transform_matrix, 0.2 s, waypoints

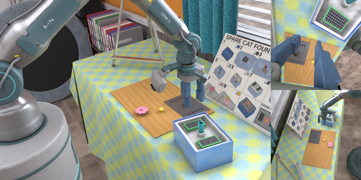R 620 -88 118, 0 1 -100, -100 4 0, 44. Camera 43 -838 726, 38 79 -49, 86 -49 -13
matrix: -0.041 -0.999 -0.005 0.620 -0.999 0.041 0.005 -0.088 -0.005 0.005 -1.000 0.118; gripper: 0.044

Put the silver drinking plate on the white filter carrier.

matrix: -0.040 -0.999 0.002 0.643 -0.999 0.040 0.012 -0.042 -0.012 -0.002 -1.000 0.100
